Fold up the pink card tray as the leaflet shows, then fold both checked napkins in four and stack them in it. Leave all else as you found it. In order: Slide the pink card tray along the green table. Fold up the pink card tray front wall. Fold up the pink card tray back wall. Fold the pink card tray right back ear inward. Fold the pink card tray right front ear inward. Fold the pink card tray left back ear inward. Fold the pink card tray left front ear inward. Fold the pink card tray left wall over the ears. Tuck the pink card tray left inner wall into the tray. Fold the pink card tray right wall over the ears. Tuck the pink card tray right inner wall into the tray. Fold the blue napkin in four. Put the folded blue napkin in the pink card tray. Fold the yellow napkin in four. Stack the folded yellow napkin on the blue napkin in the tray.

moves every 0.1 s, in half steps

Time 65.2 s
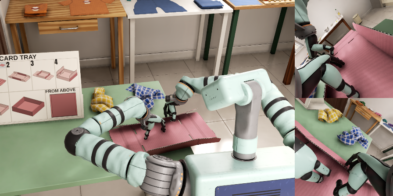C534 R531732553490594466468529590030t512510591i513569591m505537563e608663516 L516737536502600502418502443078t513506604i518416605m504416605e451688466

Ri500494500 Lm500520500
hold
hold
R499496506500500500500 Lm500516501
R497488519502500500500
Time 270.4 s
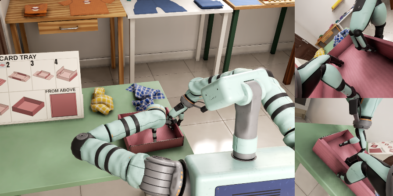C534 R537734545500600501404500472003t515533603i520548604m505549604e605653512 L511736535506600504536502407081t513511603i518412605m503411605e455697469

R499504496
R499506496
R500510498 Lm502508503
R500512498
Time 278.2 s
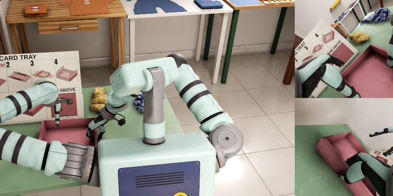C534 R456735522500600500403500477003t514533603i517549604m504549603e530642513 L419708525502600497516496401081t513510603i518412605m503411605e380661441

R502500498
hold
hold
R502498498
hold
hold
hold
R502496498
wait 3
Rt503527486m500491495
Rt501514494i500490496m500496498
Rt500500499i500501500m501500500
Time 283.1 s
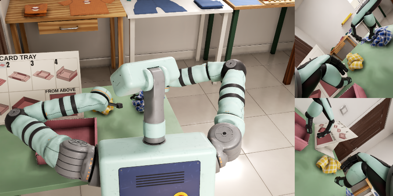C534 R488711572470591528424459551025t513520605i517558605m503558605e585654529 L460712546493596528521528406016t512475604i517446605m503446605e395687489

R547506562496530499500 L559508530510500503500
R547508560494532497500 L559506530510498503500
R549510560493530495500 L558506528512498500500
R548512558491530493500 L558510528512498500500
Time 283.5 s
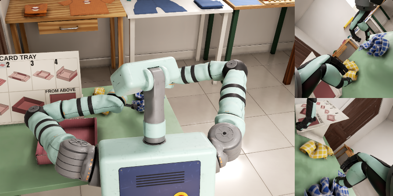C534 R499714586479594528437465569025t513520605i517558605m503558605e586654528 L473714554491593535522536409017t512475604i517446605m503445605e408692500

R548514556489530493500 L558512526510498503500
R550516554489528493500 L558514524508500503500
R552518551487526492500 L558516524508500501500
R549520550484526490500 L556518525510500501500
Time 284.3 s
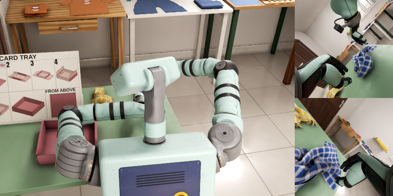C534 R522726608498600507466493594025t513520605i517558605m503558605e579656531 L499723567487587547522549416017t512475604i517446605m503445605e434699511

R527514519487512496500 L532508512e531502508
R506502503 L508500501502500500500
hold
hold
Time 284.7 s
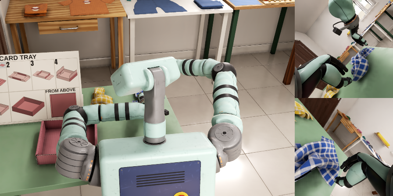C534 R525727610499600503469497595025t513520605i517558605m503558605e577659532 L501723568487587548522550416017t512475604i517446605m503445605e439700512

hold
hold
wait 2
R497496494 L498496498
L496496499
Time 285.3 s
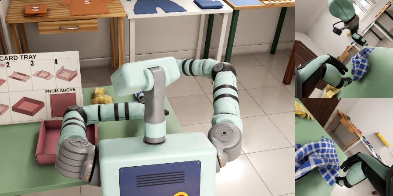C534 R525727610499600503469497595025t513520604i517558605m503558605e577659532 L501724568487587548522550416017t512475604i517446605m503445605e439700512

hold
hold
hold
R499506496 L498506502
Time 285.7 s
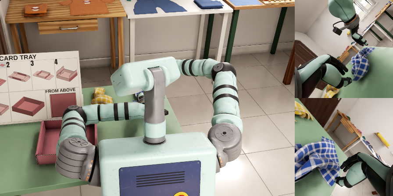C534 R524727610499600503469496595025t513520605i517558605m503558605e577659532 L501724568487587548522550416017t512475604i517446605m503445605e438700512

R498514498 L497516506
R498518498 L495518509
R500518498 L495518511
R500516498 L495518509
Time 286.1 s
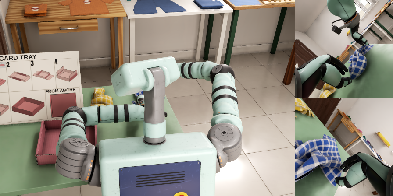C534 R524731610499600503469497595025t513520605i517558605m503558605e576662532 L500728571487587548522550416017t512475604i517446605m503445605e438701512

R500516498 L497518508
R500518498 L497518508
R500516498 L497516508e500496502
R500508498 L497508505
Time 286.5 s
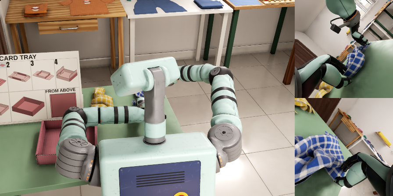C534 R524736611499600503469497595025t513520605i517558605m503558605e576664533 L499733573487587548522550416017t512475604i517446605m503445605e438701512

R499500496
L499496496
hold
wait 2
R499498496
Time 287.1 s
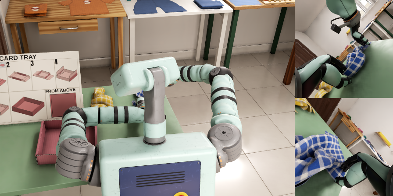C534 R524736611499600503469497595025t513520605i517558605m503558605e576665533 L499733573487587548522550416017t512475604i517446605m503445605e438701512

R499500496
hold
R499498496
R499500496
R499502496
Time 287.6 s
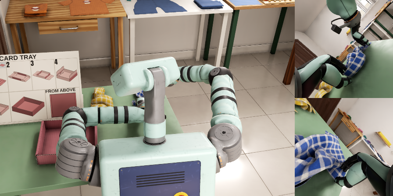C534 R524737610499600503469496595025t513521604i517558605m503558605e576665533 L499733573487587548522550416017t512475604i517446605m503445605e438701512

hold
hold
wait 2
Rt500505500i500497500m500496500
hold
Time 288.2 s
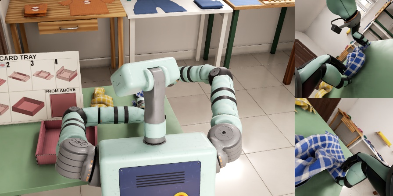C534 R524737610499600503469497595021t513522604i517556605m503556605e575665533 L499733573487587548522550416017t512475604i517446605m503445605e438701512

Ri500497500m500496500
Rt500504500i500497500m500496500
Rt500504500i500497500m500496500
Rt500504500i500497500m500496500
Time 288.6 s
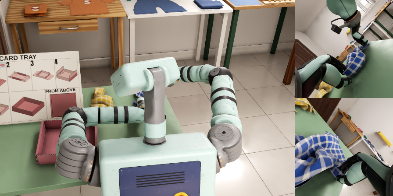C534 R524737610499600503469497595013t512527604i517553605m504551605e575665533 L499733573487587548522550416017t512475604i517446605m503445605e438701512

Rt500504500i500496500m500496500
Rt500504500m500496500
Rt500504500i500496500m500495500
Rt500504500i500496500m500495500
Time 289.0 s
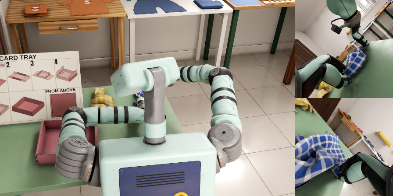C534 R524737610499600503469497595004t512531604i517548605m504546605e575665533 L499733573487587548522550416017t512475604i517446605m503445605e438701512

Rt500504500i500496500m500495500
Rt500505500i500496500m500495500
Rt500505500i500496500m500495500
Rt500505500i500495500m500495500
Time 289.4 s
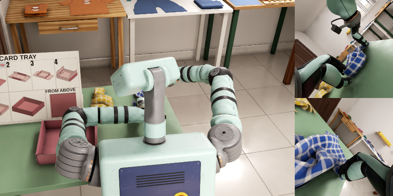C534 R524737610499600503469496595000t512535605i517544606m503541606e575665533 L499733573487587548522550416017t512475604i517446605m503445605e438701512

Rt501506500
Ri500494498
Rt501510497i500493498m500496498
Rt503526489i498484492m501491495
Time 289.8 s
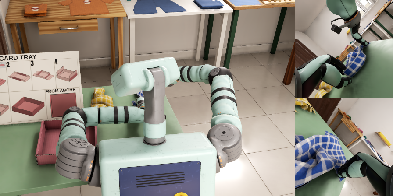C534 R524737610499600503469496595000t512537605i518542606m503538606e575665533 L499733573487587548522550416017t512475604i517446605m503445605e438701512

Rt505537479i497476487m502488492
Rt506538477i496475485m502488492
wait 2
R501500496
hold
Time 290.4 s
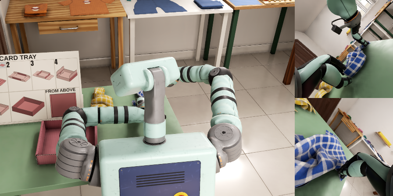C534 R524737611499600503469496595000t511544603i518540605m503537604e575665533 L499733573487587548522550416017t512475604i517446605m503445605e438701512

R501500496498502498500
hold
R500500498500500500500
Rt507531480
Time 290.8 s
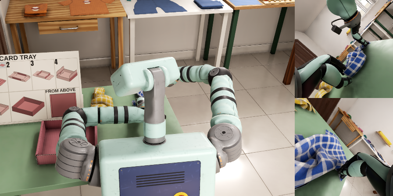C534 R524737611499600503470497595000t511544603i518540605m503536604e575665533 L499733573487587548522550416017t512475604i517446605m503445605e438701512

hold
R499500496
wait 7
L500500500t500498500i500503500m500503500
Rt506531480i496477486 L498502500t500495500i500505500m500505500
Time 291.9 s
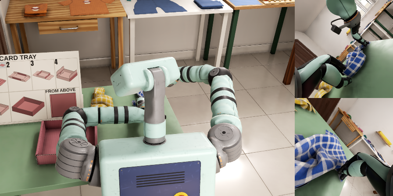C534 R524737611499600503470497595000t511547602i518538604m504532601e575665533 L499734573487587548522550416014t512474604i517448605m503447605e438701512

Rm501495497 L498502500i500505500m500505500
Rt507528481i497479487 L500500500t500496500i500505500m500505500
Lt500496500i500506500m500505500
L500498498t500496500i500506500m500505500
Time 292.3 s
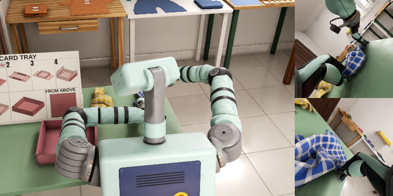C534 R524737611499600503470497595000t510548601i518538604m504532602e575665533 L499734574487587548522550416003t512469604i517454606m503453605e438701512

Rm501494496 Lt500496500i500505500m500506500
Rt507526482 Lt500496500i500506498m500506500
Lt500495500i500506498m500506500
Li500504499
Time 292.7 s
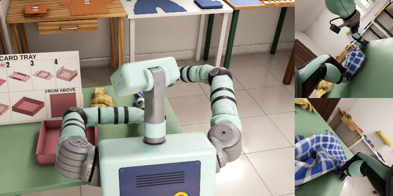C534 R524737611499600503470497595000t511549601i518538604m504532602e575665533 L499734574487587548522550416000t511468606i518459605m503460606e438701512

Lt502483494i499511495m501505497
Lt505470485i497519490m501509494
Lt507462476i495525484m501513491
Lt506464477i494524485m501512492
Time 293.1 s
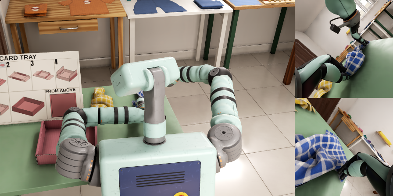C534 R524737611499600503470497595000t511549601i518538604m504532602e575665533 L499734574487587548522550416000t511464604i519460605m504463604e438701512

Lm501511493
hold
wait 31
R501498496 L498496498
R501490494 L497490496
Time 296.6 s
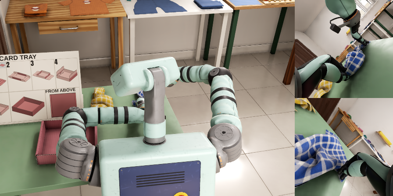C534 R524737610499600502470497595000t511549601i518538604m504532602e575665533 L499734574487587548522550416000t511464604i519460605m504464603e438701512

R501482494 L499482494
R501476492 L499478494
R499474490 L499478494
R499476492 L497478494
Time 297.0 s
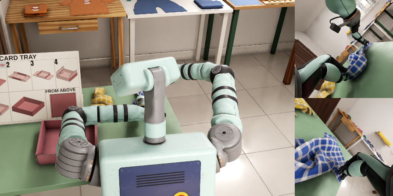C534 R524733609499600503470497595000t511549601i518538604m504532602e576662532 L499730573487587548522550416000t511464604i519460605m504464603e438700512

R501476492t502488504i500504502m499510504 L497480494
R501476492m499510503 L497480494
R501478494i501503500 L497480494e498488502
R499486494t500491503i501500499 L499488496
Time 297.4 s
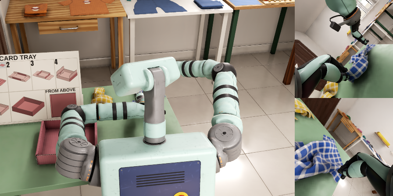C534 R525729609499600503470497595000t511545602i519542606m504534600e578659532 L499726572487587548522550416000t511464604i519460605m504464603e437699512

Rt500492502m498508504
Rt499491502 L500496498
Rm498508505
Ri501501500
hold
Rt498492502
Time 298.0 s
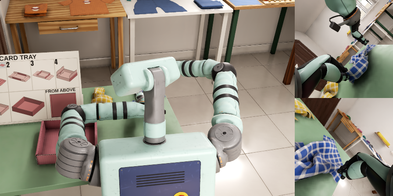C534 R524728609499600503470497595000t512544602i520541605m504533601e578659532 L499726572487587548522550416000t511464604i519460605m504464603e437698512

Ri501502501m497509505
hold
Rt497493502i501502501m497508505
Ri501502501
Rt497492502m497508505
hold
Ri501501501
Rt496493501
hold
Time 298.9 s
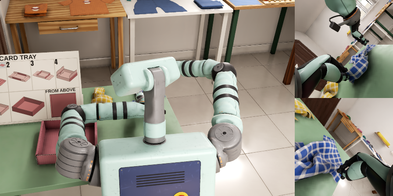C534 R524728609499600503470497595000t512544601i521541605m504533601e577659532 L499726573487587548522550416000t511464604i519460605m504464603e437698512

Rt496494501
R499496496i502501501 L497492496500500498500t506468481i495522487m501508495
R501492492t496486503i503507502m496514505 L493478495t505473486i496519490m501506497
R501490490t495474503i503518503m496525506 L489464491t504476488i496517491m501505497
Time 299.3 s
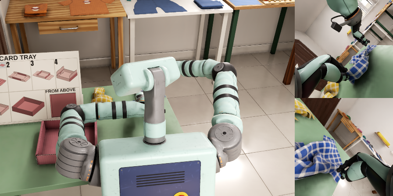C534 R524728608499600502470497595000t512544600i522542605m504534601e578659531 L498725572488587548522550416000t511464604i519460605m504464604e436698512

R501488490t495468503i501524502m497531505 L486458490498502500500t504479490i497515492m501504497
R501490490t498477501i499521500m500519500 L487458492498502498500t503481492i497514494m501504498e484476500
R499490490t501489500i499515499m501510499 L487458492498500498500t503482493i497513494m501503498e486476500
R501490490t502496500i499506497m502504499 L487460492498500500500t503483493e486480500
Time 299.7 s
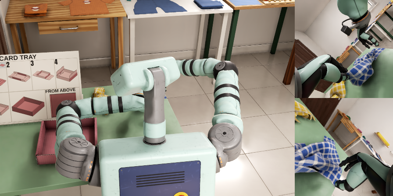C534 R524726607499600503470497595039t508513603i522565608m501564605e579657531 L495716571489588547522548415000t511464604i519460605m504463605e433693512

R501490490i498502498 L487462492498502500500t503483493i498512494e484480498
R499490490t502500501i497500499 L483462490498502498500t503484494i497511495
R499490490m501500500 L478464489496502499500m501503498
R500490488i498499500 L474466489496504501500
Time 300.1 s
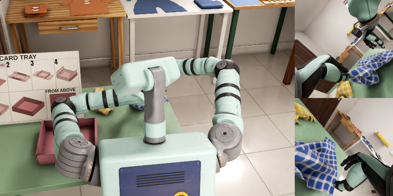C534 R524725605499600503470497595042t511512604i520567606m502566605e580655530 L491708569490589545521546414000t512463604i520460605m503463604e428689511

R500490488t501501500 L474466489498504500500t502485494
R499490490 L474466489498504498500t502486494
R499490490t501501500 L474466489498504498500i495510495
R501490490i499500499 L474466489498504500500
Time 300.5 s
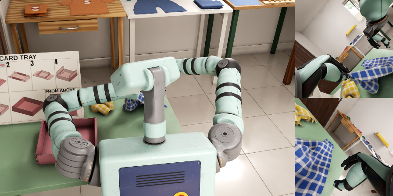C534 R524723603499600503470497595040t511513604i519566606m503566605e580653529 L486701567492590544518544412000t512462604i521461605m503463604e422685509

R501490490 L476466489496504501500i495509496
R501490490 L481470491
Rt501500500 L487482494
hold
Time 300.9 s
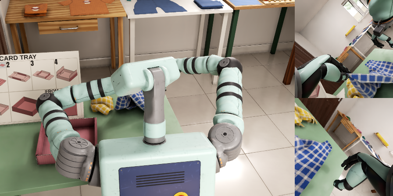C534 R524722602499600503470497595040t512513604i518566605m503566605e581652529 L482696566493590542516543411000t512462604i521461605m503462605e418682507

hold
hold
hold
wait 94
R497496496500502502500
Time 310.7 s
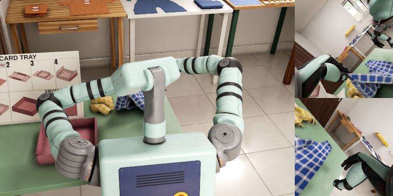C534 R524722602499600503470497595040t513513604i518566605m503566605e581652529 L481696566493590542516543411000t512462604i521461605m503462605e418682507

R495498493497506508500
R490500485492512517500
R485500480486518528500e505508503
R479500477481524537500e508508501
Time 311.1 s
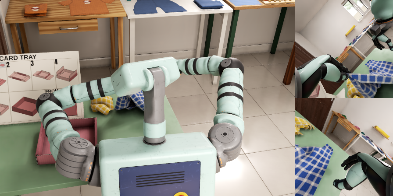C534 R521723599482598496481501598040t513513604i518566605m503566605e583652529 L481696566493590542516543411000t512462604i521461605m503462605e418682507

R474496473476532546500e510510503
R470492470469540553500e518512500
R469488466462546560500e522516501
R469482466455552567500e526514498
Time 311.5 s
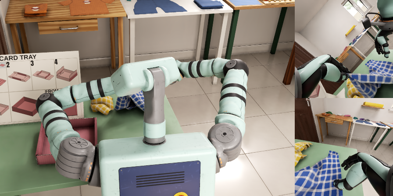C534 R513721593439578486509524597040t513513604i518566605m503566605e587654528 L481696566493590542516543411000t512462604i521461605m503462605e418682507

R470474470447558572500e526514496 Le498496498
R474466473440564575500e530516496
R482462474432568578500e532516496
R491460479422572581500
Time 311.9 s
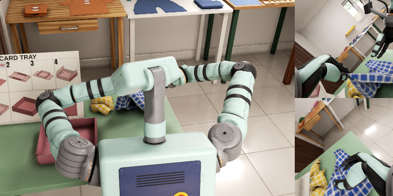C534 R506712588403525503521576562040t513513604i518566605m503566605e594654526 L481696566493590542516543411000t512462604i521461605m503462605e417681507

R500460486414574582500
R509460491411572583500
R519466491405572584500
R527472490401572584500
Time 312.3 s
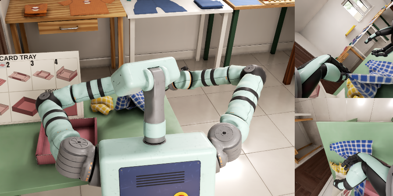C534 R509704588414485549485599502040t513513604i518566605m503566605e602656523 L481696566493590542516543411000t512462604i521461605m503462605e417681507

R533480489397570585500
R537488487395566585500e540522484
R538494483397564585500e536516483
R537500479399562585500e532514483
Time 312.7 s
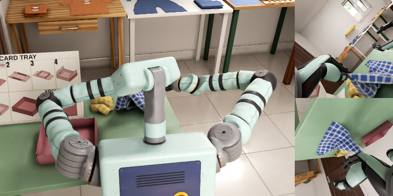C534 R520702587467509594414537466040t513513604i518566605m503566605e611659518 L481696566493590542516543411000t512462604i521461605m503462605e417681507

R537504475402558582500e530514484
R534506471408556577500e528514484
R530506470413554575500e526512484
R528506468419550572500e524508481
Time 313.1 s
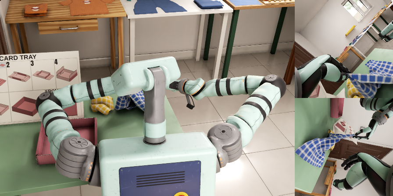C534 R528705581485554583404473500040t513513604i518566605m503566605e618661513 L481696566493590542516543411000t512462604i521461605m503462605e417681507

R526506466426548567500e518504481
R522504469434546560500e520504483
R519504473443542554500e516504486
R517502473450538547500e511502488
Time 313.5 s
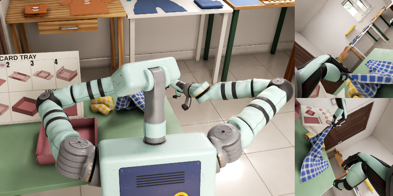C534 R533708573474582551439445558040t513513604i518566605m503566605e623661509 L481696566493590542516543411000t512462604i521461605m503462605e417682507

R515502476457532540500e512502488
R513502480464528533500e511500490
R510502484473522526500
R506500487480516519500
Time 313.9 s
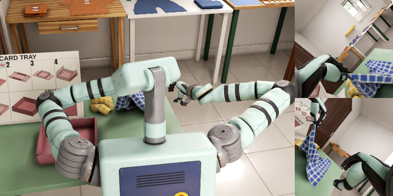C534 R536709569462585536466451580040t513513604i518566605m503566605e625661506 L481696566493590542516543411000t512462604i521461605m503462605e417681507

R505498491487510510500
R501496496
hold
R498496498500500500500
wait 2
R499498496
